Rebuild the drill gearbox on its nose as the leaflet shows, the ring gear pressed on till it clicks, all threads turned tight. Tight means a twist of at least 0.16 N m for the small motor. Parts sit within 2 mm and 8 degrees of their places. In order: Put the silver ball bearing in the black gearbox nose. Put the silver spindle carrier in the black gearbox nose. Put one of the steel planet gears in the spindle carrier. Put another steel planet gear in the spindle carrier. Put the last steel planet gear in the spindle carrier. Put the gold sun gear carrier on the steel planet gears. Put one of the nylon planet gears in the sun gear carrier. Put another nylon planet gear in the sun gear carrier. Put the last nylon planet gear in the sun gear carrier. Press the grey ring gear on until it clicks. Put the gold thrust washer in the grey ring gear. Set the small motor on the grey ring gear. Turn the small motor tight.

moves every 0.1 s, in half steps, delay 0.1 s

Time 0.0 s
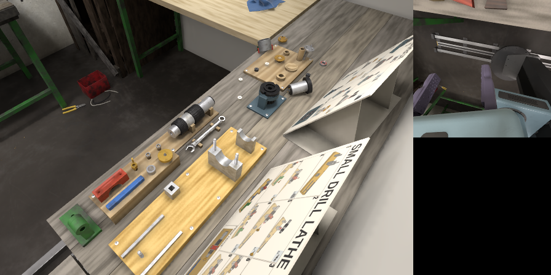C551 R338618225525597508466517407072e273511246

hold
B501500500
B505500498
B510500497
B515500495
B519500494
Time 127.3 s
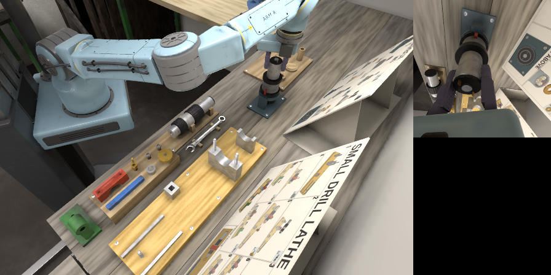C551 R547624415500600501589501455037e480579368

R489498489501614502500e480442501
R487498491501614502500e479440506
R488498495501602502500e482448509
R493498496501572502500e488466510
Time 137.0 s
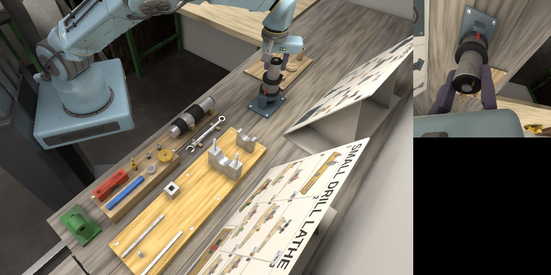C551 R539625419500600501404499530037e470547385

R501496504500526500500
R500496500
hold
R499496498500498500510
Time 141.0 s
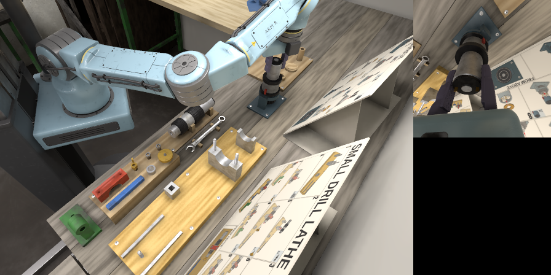C551 R548624419499600501593500536037e486597371

R503500487498584499500e491464490
R501500483498610501500e484454486
R497498482498616501500e484450488
R495498483498616501500e480448487
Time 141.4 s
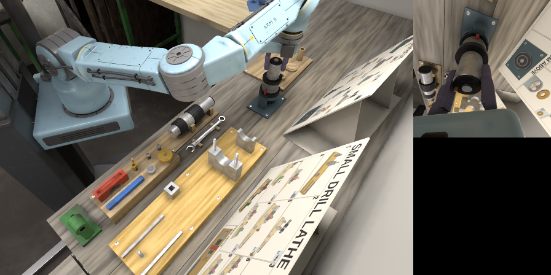C551 R548624417500600501597501475037e484591369

R491498484498618501500e478444489
R488498487498616501500e477442492
R485498492498616501500e479440498
R484498494501616502500e478438502
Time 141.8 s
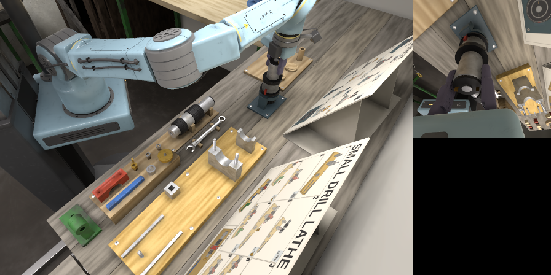C551 R545624413500600501533501406037e478577366

R485498498501616502500e477438508
R484496502501618502500e480438516
R485496506500616500500e481440522
R486496510500616500500e483442530
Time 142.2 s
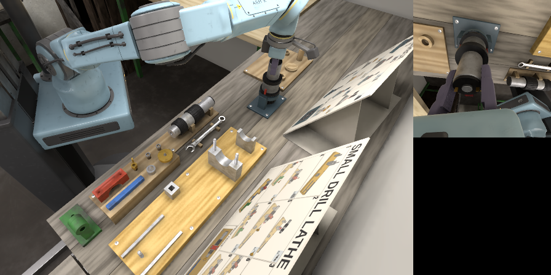C551 R541625414500600501449500414037e473564369

R489496513500616500500e485444535
R492496517500616500500e487446543
R497496518500614500500e490450546
R500496515500594500500e493462541
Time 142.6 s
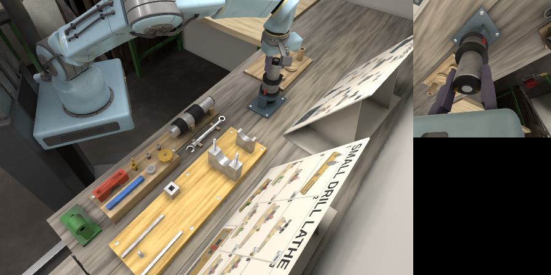C551 R539625417499600501404500473037e471555374

R501496510500566500500e496476530
R502494508500552500500e497482526
R504494507500548500500e498484523
R504494507500548500500e500486523
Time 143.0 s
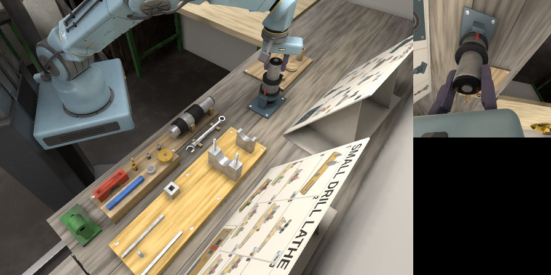C551 R539625419499600501403499526037e470549383

R504494507500548500500e498488523
R504494505500534500500
hold
hold
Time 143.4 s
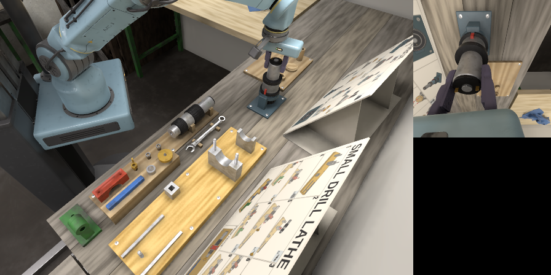C551 R539625420499600501412499547037e470547386

R502496499500504500523
hold
hold
hold
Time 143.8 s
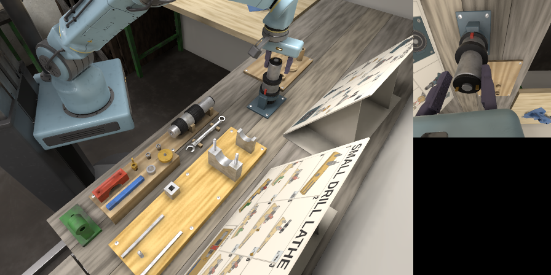C551 R539624420499600501412499548061e470547386

R502496499
R500480500e497496497
R500462500499498498500e491492490
R498466499e492492492
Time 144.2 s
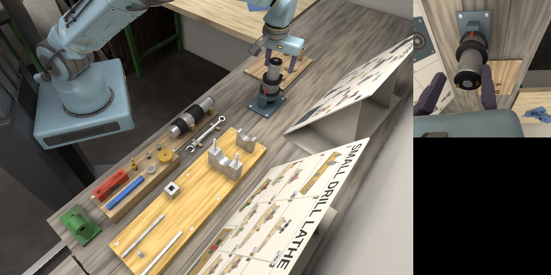C551 R539621420500600501413499548060e469546385

R498484501
R501498502500498500500
hold
hold
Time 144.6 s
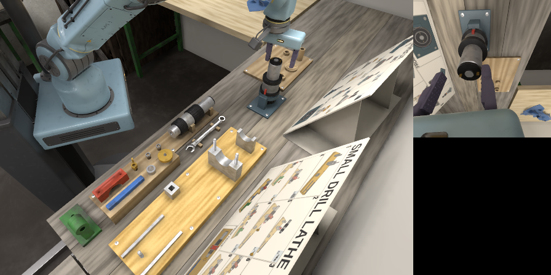C551 R539619420500600501412500548060e468545385

R497486497500484500500
R495472495500468500500
R492466494500464500500e491498482
R492466494500464500500e488498478
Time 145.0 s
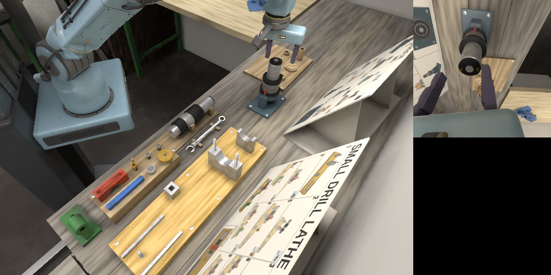C551 R538614419500600501405500531060e467545382

R481466493498464494500e477486477
R469464494499466490500
R454462492498470484500
R443462491499472480500
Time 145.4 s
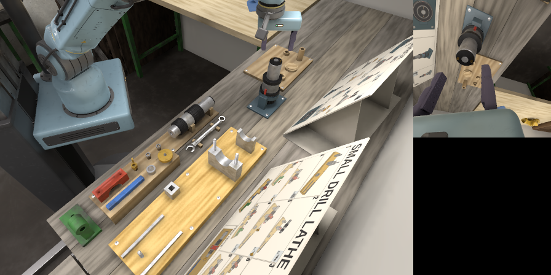C551 R532606418507600500400507506060e459539377

R438462494498472478500
R446468494499476480500e427462470
R470482496499486488500
hold
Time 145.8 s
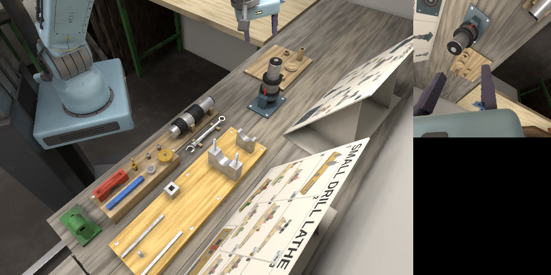C551 R521600416522598502403522489060e444531371

hold
R500502500501500502500
R500500500
hold
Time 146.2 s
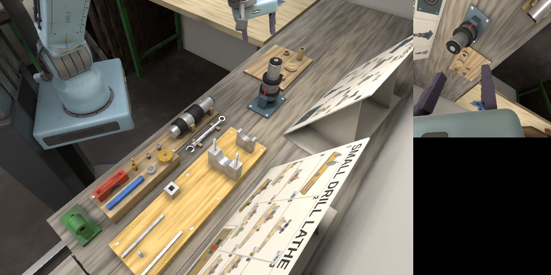C551 R521600416521598502403521489060e444531371

hold
hold
hold
hold
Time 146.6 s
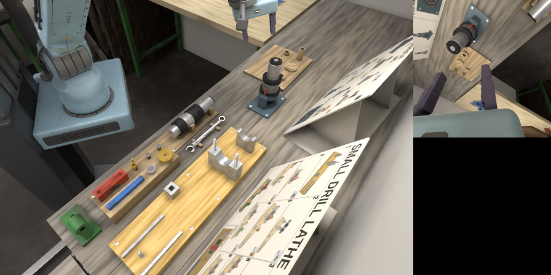C551 R521600416521598502403521489060e444531371

hold
hold
hold
hold
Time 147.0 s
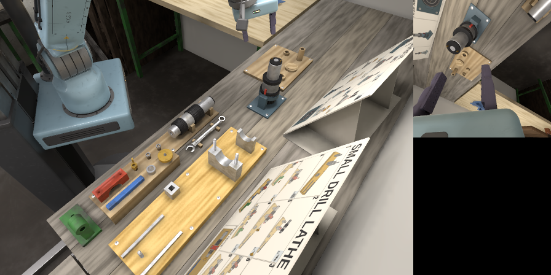C551 R521600416521598502403521489060e444531371

done
